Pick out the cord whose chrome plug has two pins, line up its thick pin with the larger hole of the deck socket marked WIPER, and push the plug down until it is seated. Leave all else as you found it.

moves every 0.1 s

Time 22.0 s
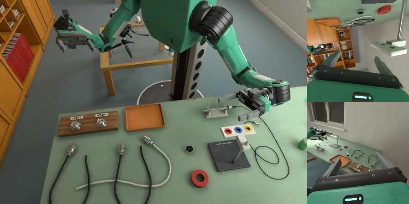C549 R424620424554506416422466447110e417679534 L568639361406508468529471409110e624683460

R500499501 L500499501
R500497501 L500497501
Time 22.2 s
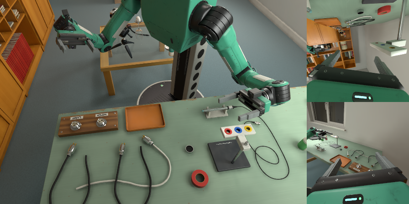C549 R424620424554506416422466447110e417679534 L567639361406508468529472409110e624683460

R501493501e500494500 L500493501e500494500
R501488501e501488500 L501488501e499488500
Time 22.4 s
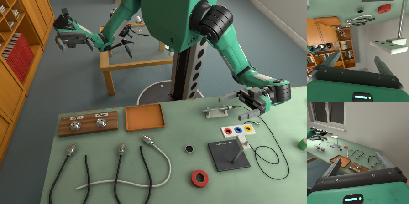C549 R424618424554506416422466447110e417678534 L567637361406508468529472409110e624682459

R500482502e501483500 L501482502e499482501
R500478502e499479500 L500477501e501479499
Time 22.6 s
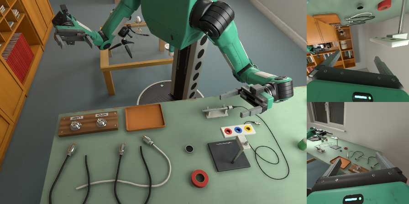C549 R424613424554506416422466447110e417675534 L568633361406508468529472409110e624678459

R500473501e497476498 L500473501e503477497
R501474501e497477498 L500474501e502478498
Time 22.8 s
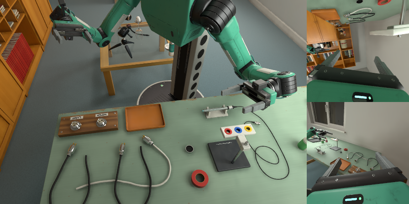C549 R424607424554506416422466447110e416669533 L567627361406508468529472409110e625673459

R501477501e499479499 L500478501e500479499
R500479501e500480500 L501479501e500480500
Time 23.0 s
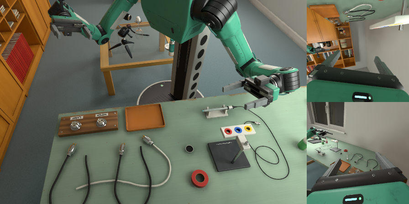C549 R424603424554506416422466447110e416664533 L567622361406508468529472409110e625668459

R500479501e500480500 L501479501e500480500
R500481501e501481500 L500480501e499480500
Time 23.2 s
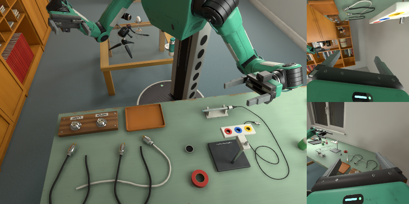C549 R424598424554506416422466447110e416660533 L567617361406508468529472409110e625664459

R500480502e501480500 L500480501e499480500
R500479502e500480500 L501479501e500480500
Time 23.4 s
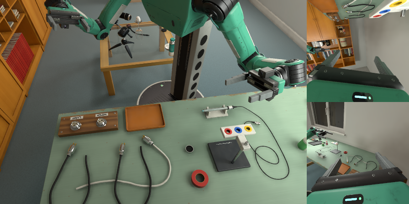C549 R424594424554506416422466447110e416656533 L567613361406508468529472409110e625659459

R501479501e500480500 L501479502e500480500
R501479501e500480500 L500479502e500480500
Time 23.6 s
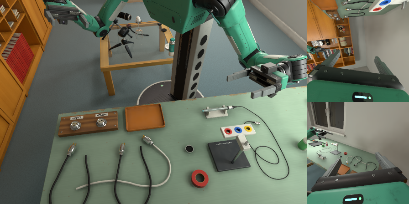C549 R424590424554506416422466447110e416651533 L568609361406508468529472409110e625655459

R500480501e500480500 L500480501e500480500
R500480501e500480500 L500480501e500480500
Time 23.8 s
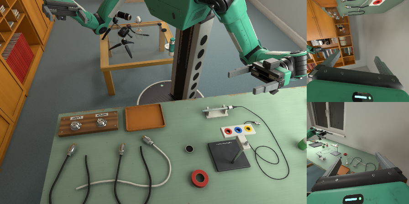C549 R424585424554506416422466447110e416647533 L567604361406508468529472409110e625651459

R501479501e500480500 L501479501e500480499
R501479502e500480500 L501479501e500480499
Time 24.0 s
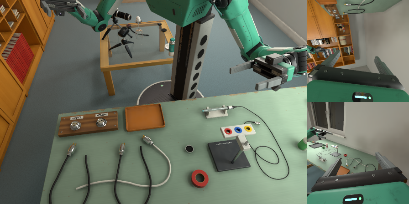C549 R424581424554506416422466447110e416642533 L568600361406508468529472409110e625646459

R500480502e501481500 L500480501e499480500
R500484501e503482501 L500483501e497481502
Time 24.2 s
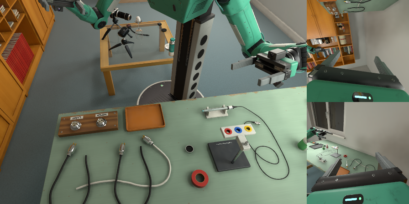C549 R424577424554506416422466447110e416638533 L567596361406508468529472409110e625642459

R500489501e503487502 L500489501e497486502
hold
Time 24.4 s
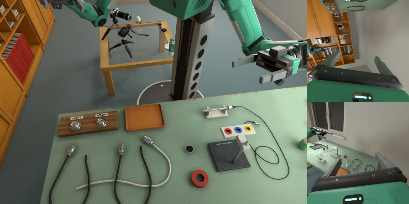C549 R424575424554506416422466447110e417635534 L567594361406508468529472409110e624638459

L500498502
hold
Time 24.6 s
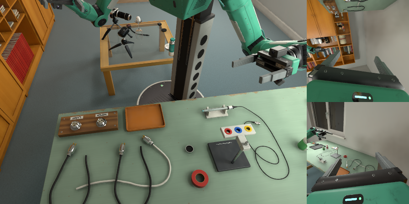C549 R424575424554506416422466447110e417635534 L567594361406508468529472409110e624638460

hold
hold
L494504500498502497500
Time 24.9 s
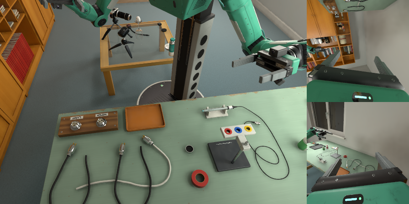C549 R424575424554506416422466447110e417635534 L567594361406508468529472409110e624638460

L486509499496505493495
L478514498494507490500
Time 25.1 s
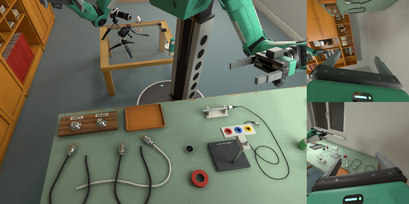C549 R424575424554506416422466447110e417635534 L564596361405511471524468409105e625638457

L473517498492508488496
L472518498491509487500
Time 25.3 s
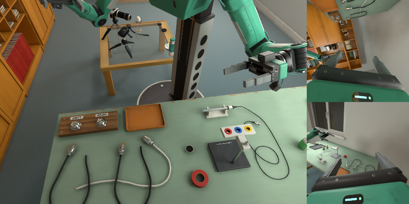C549 R424575424554506416422466447110e417634534 L558600360405518476515460409101e626637453

L472518498492509487495
L472518497492509487500
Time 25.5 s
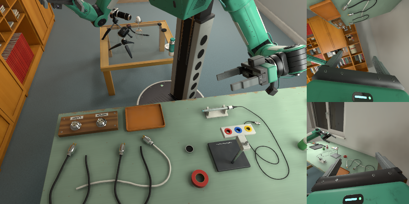C549 R424575424554506416422466447110e417634534 L552605359405526481505454411096e628636448

L473517497492509487496
L473517498492509487500
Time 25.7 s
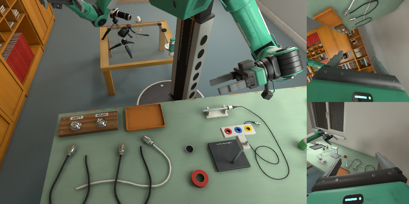C549 R424575424554506416422466447110e417634534 L546609358407535486494448415092e629635442

L473517498491509486495
L473516497491509486500
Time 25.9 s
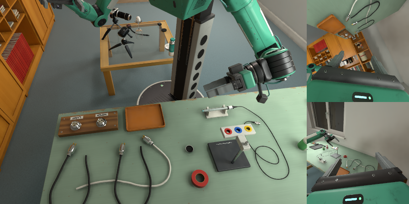C549 R424575424554506416422466447110e417634534 L539613357410543490482444419087e631632435

L474516497492509487495
L474517497492508487500
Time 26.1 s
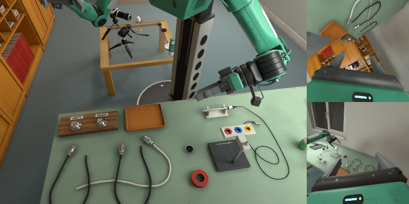C549 R424575424554506416422466447110e417634534 L533617356415552493471442424082e632630427

L474516497492508487496
L474516497492509487500
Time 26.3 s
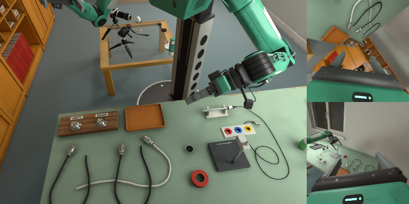C549 R424575424554506416422466447110e417634534 L527621355420560495460440430078e632627419

L474516496492509487495
L474516496491509487500
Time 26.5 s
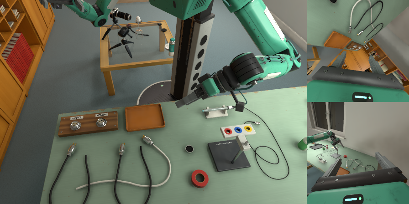C549 R424575424554506416422466447110e417634534 L521625354426567496450441437073e631623410

L474516497491509487496
L474516497492509487500
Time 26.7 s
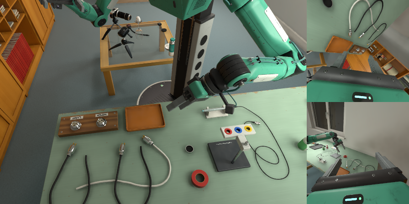C549 R424575424554506416422466447110e417634534 L515629353433574496439443445069e628619400

L474516496492509487495
L473517496492509487500
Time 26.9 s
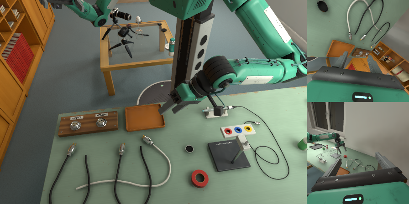C549 R424575424554506416422466447110e417634534 L510633352441580496430446453064e624614391

L473517496492509487495
L473517496492510487500
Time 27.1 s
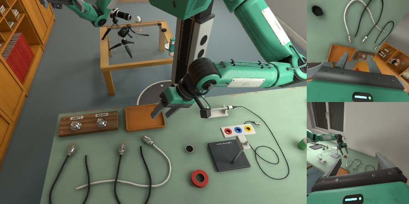C549 R424575424554507416422466447110e417634534 L504638351449586495422451461059e617613383

L473517496491510488496
L473517496491509488500
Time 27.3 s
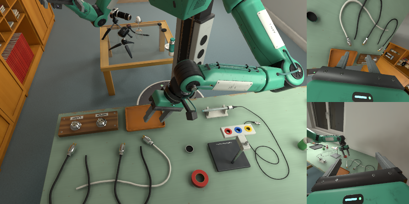C549 R424575424554506416422466447110e417634534 L498642349457590492415457470055e609614378

L473518496492509487495
L473518495491509487500
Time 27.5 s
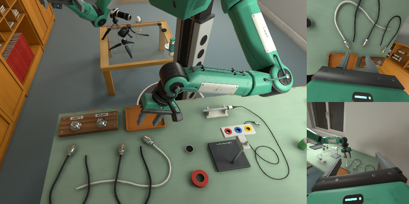C549 R424575424554506416422466447110e417634534 L492646348466593490409464478050e599617375

L473519495491509487496
L473520495491509487500
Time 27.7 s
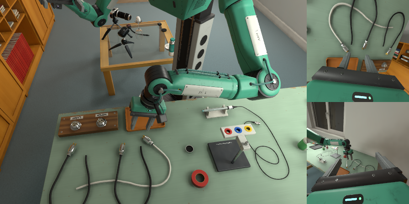C549 R424575424554506416422466447110e417634534 L486651346475596485405473487046e589619373

L473520495491509488495
L474520495492509488500
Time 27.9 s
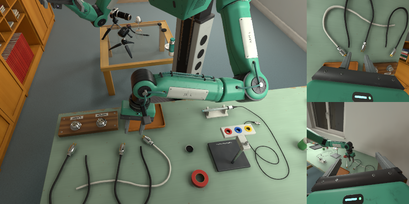C549 R424575424554506416422466447110e417634534 L480656345483597481402482495041e579620371

L476520495492508488500
L480517496493507490500
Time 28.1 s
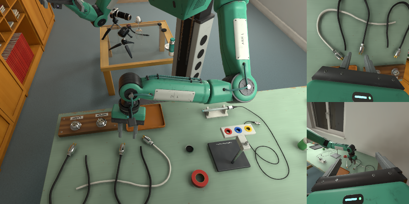C549 R424575424554506416422466447110e417635534 L475661343491597476400491502041e570621371

L485513497495506493500
L490508498496504496500
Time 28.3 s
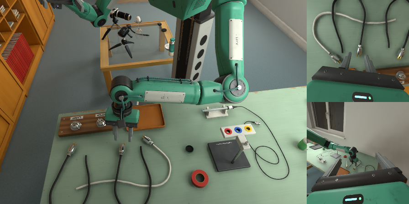C549 R424575424554506416422466447110e417635534 L471664342496596473400497507041e565622371

L494504499498502497500
L497501500
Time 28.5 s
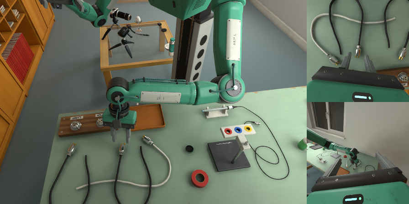C549 R424575424554506416422466447110e417635534 L470665342497596471400500509041e562622371

hold
hold
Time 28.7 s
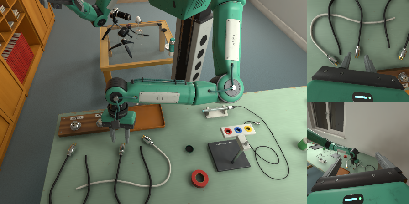C549 R424575424554506416422466447110e417635534 L469666342498596471400500509041e562622371

hold
R501499501
L501499501499500500500
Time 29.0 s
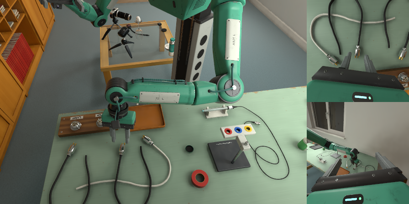C549 R424575424554506416422466447110e417635534 L470666342498596471400500509041e562622371

L501503500
L501511499500499500500
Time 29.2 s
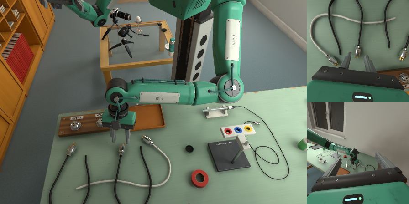C549 R424575424554506416422466447110e417635534 L470667342498596471400500509041e562622371

L501518498500498501500
L501523497499498501500
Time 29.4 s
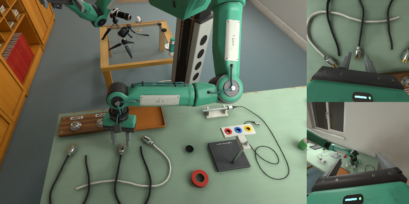C549 R424575424554506416422466447110e417635534 L470672341498596471400500507041e562623373

L500523497499498500500
L500518499500499500500
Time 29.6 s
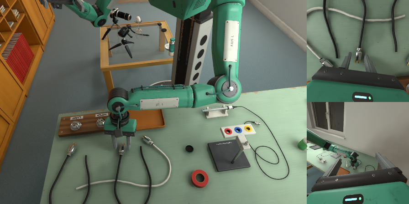C549 R424575424554506416422466447110e417635534 L470677340498595470400500506041e561625374

L500512501
L501508501
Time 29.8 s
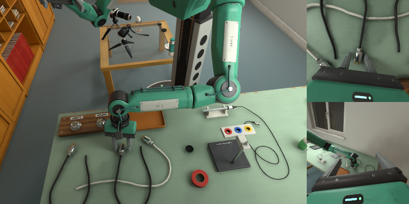C549 R424575424554506416422466447110e417635534 L470680340498596470400500506041e561626375

L501504501
hold
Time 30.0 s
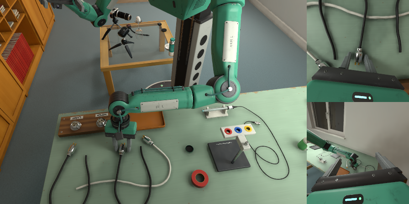C549 R424575424554506416422466447110e417635534 L470681340498595470400500506041e561626375

hold
L500499501500500500460
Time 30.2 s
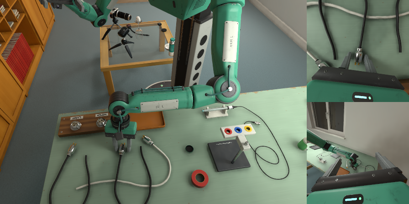C549 R424575424554506416422466447110e417635534 L470681340498595470400500506037e561626375

hold
hold
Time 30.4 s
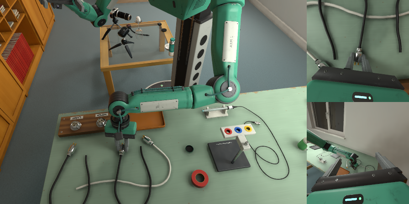C549 R424575424554506416422466447110e417635534 L470681340498596471400500506023e561626375

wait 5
L501497501
hold
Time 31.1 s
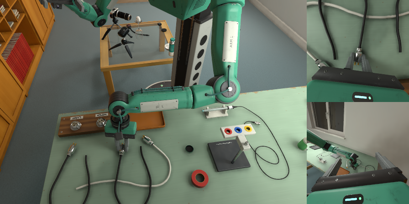C549 R424575424554506416422466447110e417635534 L470680340498596470400500506023e561626375

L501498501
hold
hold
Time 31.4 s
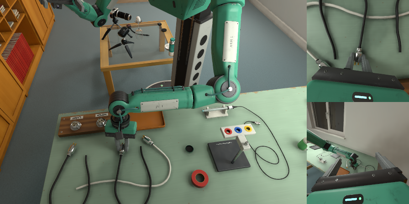C549 R424575424554506416422466447110e417635534 L470680340498596471400500506023e561626375

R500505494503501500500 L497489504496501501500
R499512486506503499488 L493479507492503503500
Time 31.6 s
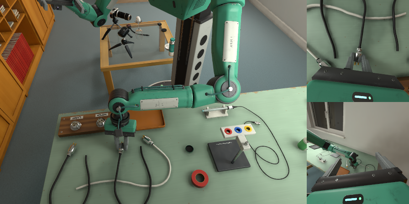C549 R423577422553509416421468447110e417634534 L469677341497594467400499507023e562626375

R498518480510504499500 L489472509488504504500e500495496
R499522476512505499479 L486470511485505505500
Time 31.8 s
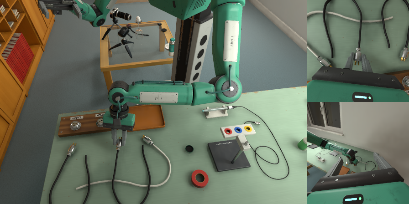C549 R423581417551515415420473447088e416633532 L466671343492590458401497511025e562625374

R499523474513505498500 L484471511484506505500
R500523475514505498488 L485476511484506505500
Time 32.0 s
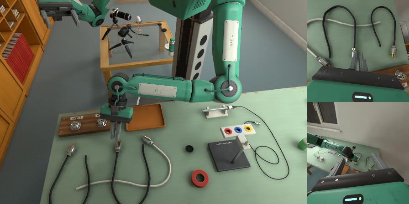C549 R423587411548523415417480448075e414632529 L463665345487584447401495516000e562625374

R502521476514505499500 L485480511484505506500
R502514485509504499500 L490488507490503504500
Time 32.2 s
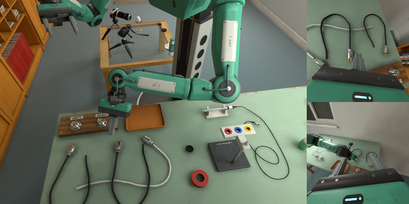C549 R423591405545531416415486449073e413629526 L459662348482577439402493520000e561625374

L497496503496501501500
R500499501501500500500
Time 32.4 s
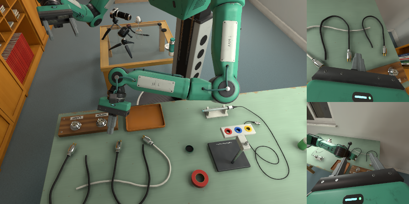C549 R423592405545532416415487449073e413629525 L459661348481576438402493521000e561625375

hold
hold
